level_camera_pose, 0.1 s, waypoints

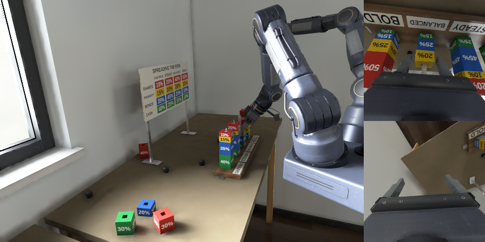R 528 169 1436, -11 99 13, -76 0 -65, 110. L 254 392 1103, -51 82 25, -43 0 -90, 63. Base. Camera 493, -2 29 96, 100 6 0
R632542609489599513424500435110 L563598526449582525457500410063 B500500500

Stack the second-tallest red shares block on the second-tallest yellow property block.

L563584525448582525456500410063
